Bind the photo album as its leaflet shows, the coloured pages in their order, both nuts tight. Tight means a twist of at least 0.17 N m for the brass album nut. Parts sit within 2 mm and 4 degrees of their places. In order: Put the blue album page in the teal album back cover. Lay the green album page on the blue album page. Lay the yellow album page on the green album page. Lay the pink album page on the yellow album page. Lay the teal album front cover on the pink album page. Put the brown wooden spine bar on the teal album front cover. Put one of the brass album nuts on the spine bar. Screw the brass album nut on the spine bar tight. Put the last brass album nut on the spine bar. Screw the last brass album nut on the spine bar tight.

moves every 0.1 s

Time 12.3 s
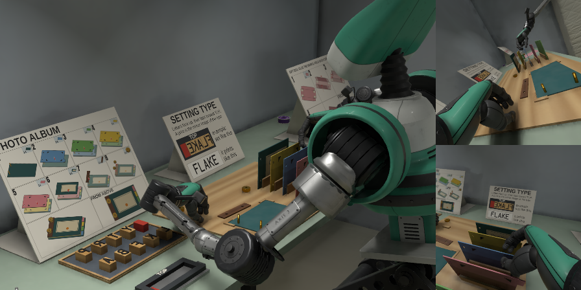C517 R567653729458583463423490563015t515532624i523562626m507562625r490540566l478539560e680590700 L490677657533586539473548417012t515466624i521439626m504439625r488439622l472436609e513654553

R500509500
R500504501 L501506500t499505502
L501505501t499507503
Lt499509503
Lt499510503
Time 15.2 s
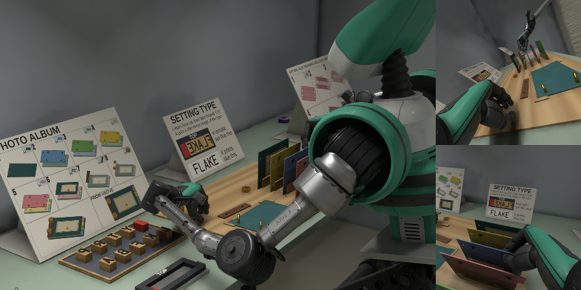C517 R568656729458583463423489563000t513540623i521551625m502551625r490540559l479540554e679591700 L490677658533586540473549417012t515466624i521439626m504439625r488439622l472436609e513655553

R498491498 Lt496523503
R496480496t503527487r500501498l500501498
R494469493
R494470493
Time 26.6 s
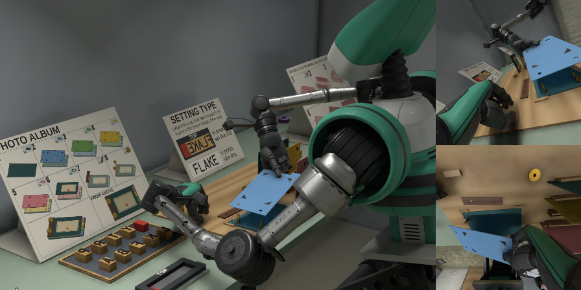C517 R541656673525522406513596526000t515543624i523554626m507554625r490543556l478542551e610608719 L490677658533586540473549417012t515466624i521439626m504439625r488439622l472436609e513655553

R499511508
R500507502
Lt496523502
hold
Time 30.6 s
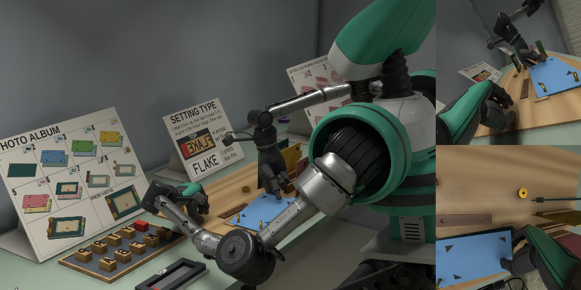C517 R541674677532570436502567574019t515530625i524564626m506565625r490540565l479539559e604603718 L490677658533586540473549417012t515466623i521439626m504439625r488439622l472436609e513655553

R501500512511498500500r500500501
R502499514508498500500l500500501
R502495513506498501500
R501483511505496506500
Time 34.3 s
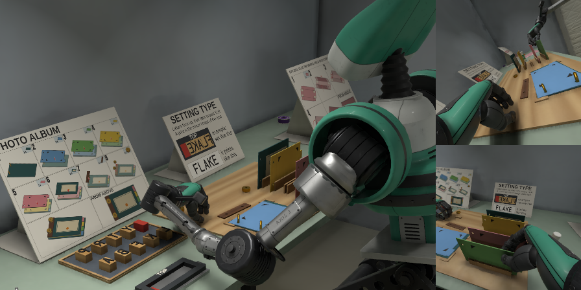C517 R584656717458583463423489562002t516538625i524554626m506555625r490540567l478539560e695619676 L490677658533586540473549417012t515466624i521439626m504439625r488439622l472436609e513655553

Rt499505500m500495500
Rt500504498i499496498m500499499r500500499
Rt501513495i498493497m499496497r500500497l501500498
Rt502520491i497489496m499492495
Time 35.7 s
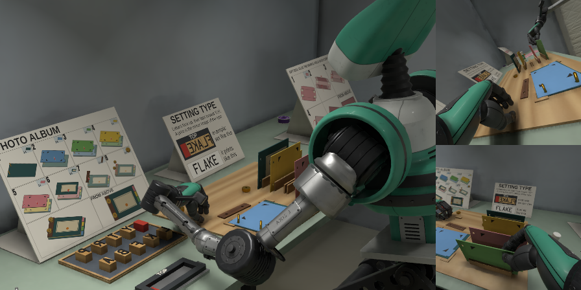C517 R584656717458583462423489562000t515541624i524552626m506553624r490541558l479540552e695619676 L490677658533586540473549417012t515466624i521439626m504439625r488439622l472436609e513655553

R492475497r499501499l500501499e498500505
R490466496
R492475497
Rr500502499l500501499
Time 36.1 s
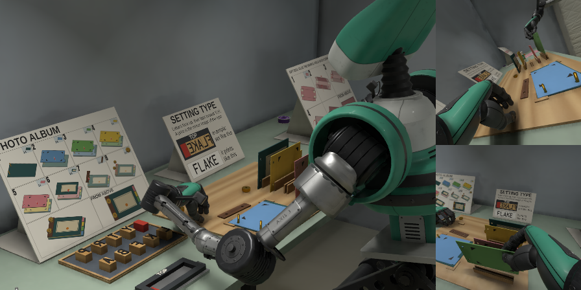C517 R581645715458583463423489562000t515541624i524552626m506553624r490542557l478541551e694618678 L490677658533586540473549417012t515466624i521439626m504439625r488439622l472436609e513654553

hold
hold
hold
R481497489494502489500
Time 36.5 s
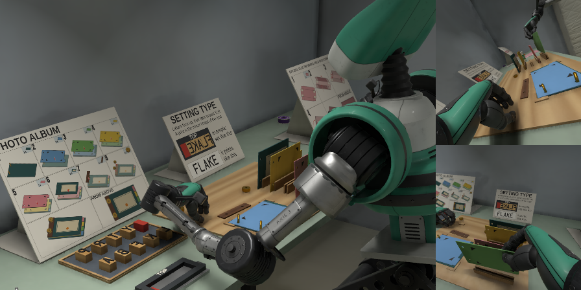C517 R581645715458583463423489562000t515541624i524552626m506553624r490543556l478542551e694618678 L490677658533586540473549417012t515466624i521439626m504439625r488439622l472436609e513654553

R462494478487504478500e469471561
R450494471484504472500e447467578 Lt497522502
R450495472484505471500
R450496471484505471500
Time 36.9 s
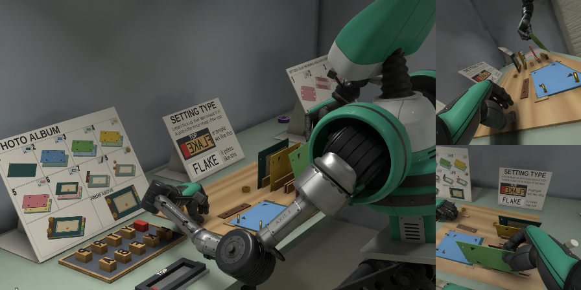C517 R566643705485584448429527565000t515541624i524552626m506553624r490543556l478542551e676606705 L490677658533586540473549417012t516466624i521439626m504439625r488439622l472436609e513654553

R451498470484505471500i496487494m500492496
R451500470484505472500
R451502471484505472500e410478522
R454508472484505472500e412484510
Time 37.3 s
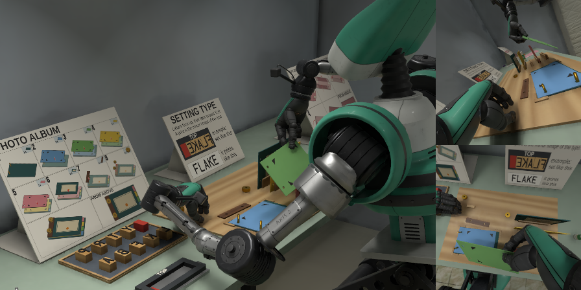C517 R548642692512570430453566559000t515541624i522552626m507552624r490543556l478542551e639595721 L490677658533586540473549417012t515466624i521439626m504439625r488439622l472436609e513655553

R459515474484505472500e417493500
R465523477484505473500e425504493
R471529480485504474500
R478533485487504477500
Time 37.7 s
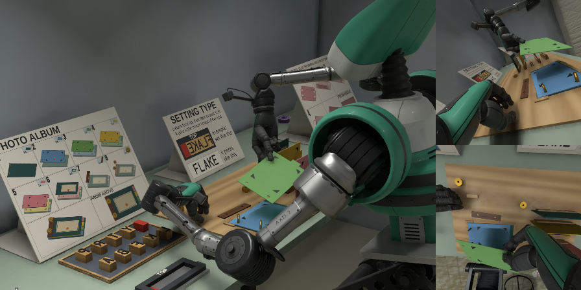C517 R535648683528548417483588545000t515541624i522552626m507552624r490543556l478542551e608596719 L490677658533586540473549417012t515466624i521439626m504439625r488439622l472436609e513655553

R484534489489504480500
R490531493491503485500
R493526494494502489500
R496517497497501494500
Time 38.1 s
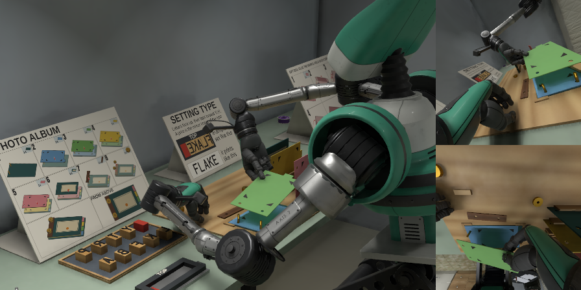C517 R530660678534527410509594532000t515540624i522552626m507552624r490543556l478542551e594605713 L490677658533586540473549417012t515466624i521439626m504439625r488439622l472436609e513655553

R498510499499501498500
R499505501
hold
hold
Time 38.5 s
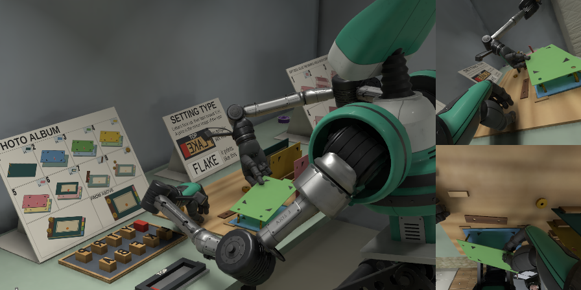C517 R529664677534524409512595530000t515540624i522552626m507552624r490543556l478542551e593606712 L490677658533586540473549417012t515466624i521439626m504439625r488439622l472436609e513655553

Lt496521503
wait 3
R499502501499500499500
R498505501498499498500
R497507501497499498500 Lt496522502
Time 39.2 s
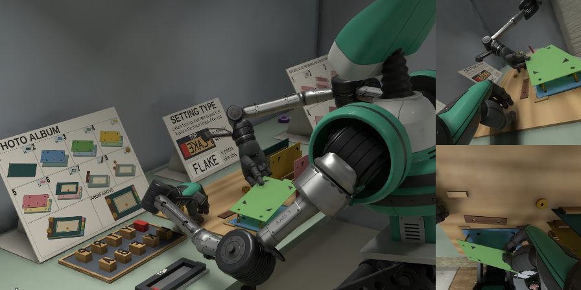C517 R529664678535523409513595529000t515540624i522552626m507552624r490543556l478542551e592607712 L490677658533586540473549417012t515466624i521439626m504439625r488439622l472436609e513655553

R497507501497499498500
hold
hold
hold
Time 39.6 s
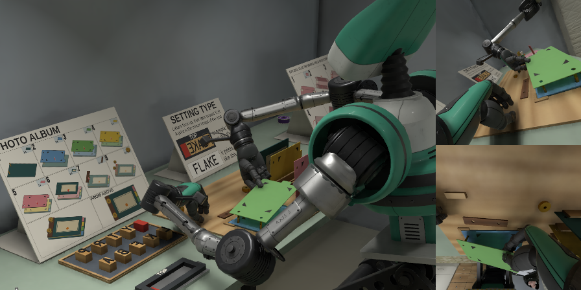C517 R529666678536520409515595527000t515540624i522552625m507552624r490543556l478542551e590609711 L490677658533586540473549417012t515466624i521439626m504439625r488439622l472436609e513655553

hold
R499502501
R499504501
R499506500i499488495
R499508500
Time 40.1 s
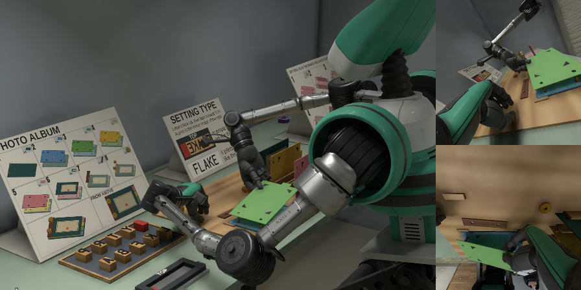C517 R529667678536520409515595527000t515540624i523551626m507553624r490543556l478542551e590609711 L490677658533586540473549417012t515466624i521439626m504439625r488439622l472436609e513655553

R499509500
R499510500i497489496e498501498
R499510500
R499509501
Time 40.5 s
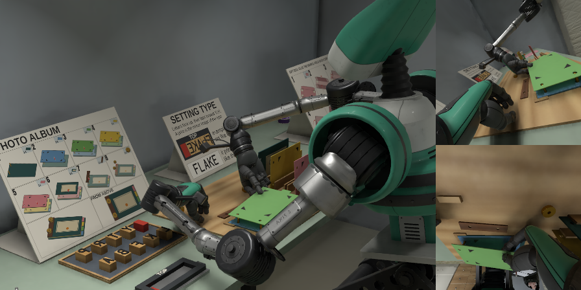C517 R529671678536520409515595527000t515541624i523551626m507553625r490543556l478542551e589610710 L490677658533586540473549417012t515466624i521439626m504439625r488439622l472436609e513654553

hold
R499502500
hold
hold
R499497500
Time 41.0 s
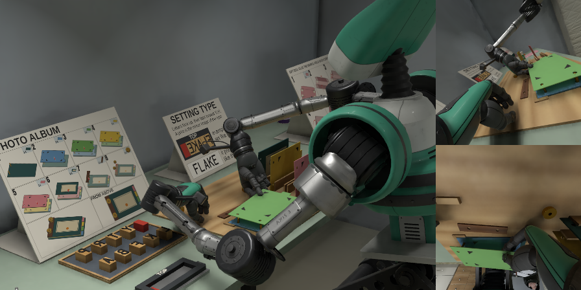C517 R529672678536520409515595527000t515541624i523551626m507553625r490543556l478542551e589611710 L490677658533586540473549417012t515466624i521439626m504439625r488439622l472436609e513654553

R499493500
R499490500
R499490500t505521491m498490495
R499491500
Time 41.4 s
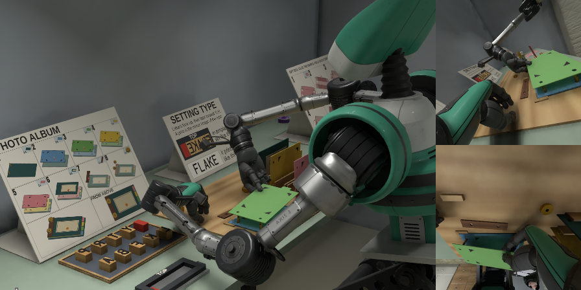C517 R529668678536520409515595527000t515540624i523551626m506553625r490543556l478542551e590610710 L490677658533586540473549417012t515466624i521439626m504439625r488439622l472436609e513654553

R499492501
R499494501m499492496
R499496500
hold
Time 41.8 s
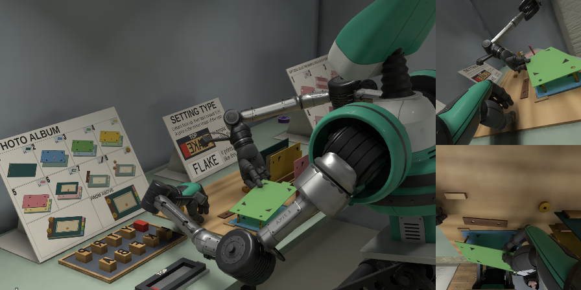C517 R529666678536520409515595527000t515540624i523551626m506553625r490543556l478542551e590608711 L490677658533586540473549417012t515466624i521439626m504439625r488439622l472436609e513654553

hold
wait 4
R500504501
R501507502500501500500
R500509502
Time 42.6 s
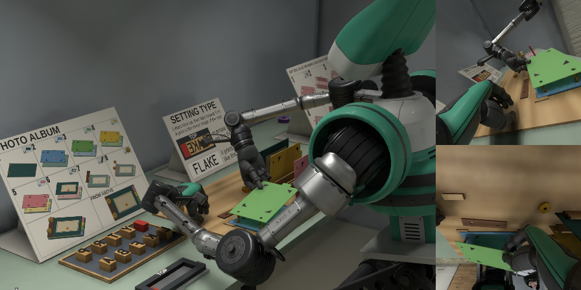C517 R529667678535520409515595527000t515540624i523551626m506553625r490543556l478542551e590609711 L490677658533586540473549417012t515466624i521439626m504439625r488439622l472436609e513654553

R499509501
R499510500
R499510500 Lt497522502
R499510500
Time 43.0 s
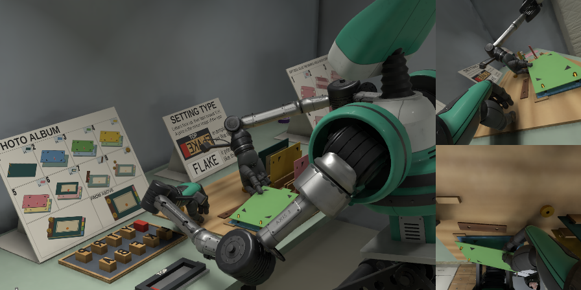C517 R529671678535520409515595527000t515540624i523551626m506553625r490543556l478542551e590611710 L490677658533586540473549417012t515466624i521439626m504439625r488439622l472436609e513654553

R499509500
R499506500
Rt504522491i498489495m500494497
hold
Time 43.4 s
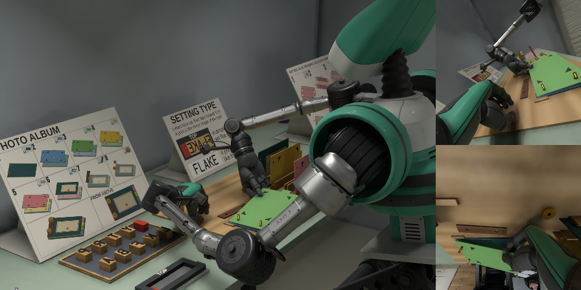C517 R529673678535521409515595527000t515540624i524551626m505552625r490543556l478542551e590612710 L490677658533586540473549417012t515466624i521439626m504439625r488439622l472436609e513654553

hold
hold
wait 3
R499503500499500500500t503516494i497493497m500496498
Rt501505498i499498499m500499499
